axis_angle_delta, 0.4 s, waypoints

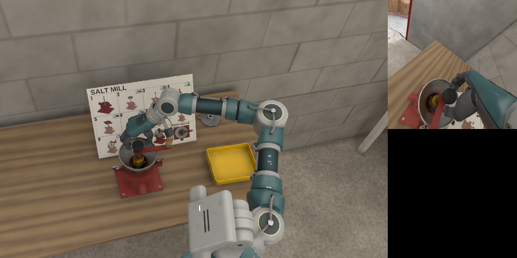R 569 -108 1011, 0 0 -100, 42 91 0, 46, tips 15 17 124, 23 78 125, 6 78 125, -10 42 63, -22 40 57. Base. Camera -87 302 2153, 42 -43 -80, -61 -78 10

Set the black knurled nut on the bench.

position: 0.0 0.0 0.0; rotation: 0.00 -0.01 -1.00 35.0; gripper: 4.6; thumb: 0.0 0.0 0.0; index: 0.0 0.0 0.0; middle: 0.0 0.1 0.0; ring: 0.0 -0.1 0.2; little: 0.0 0.0 0.2
base: 0.0 0.0 0.0
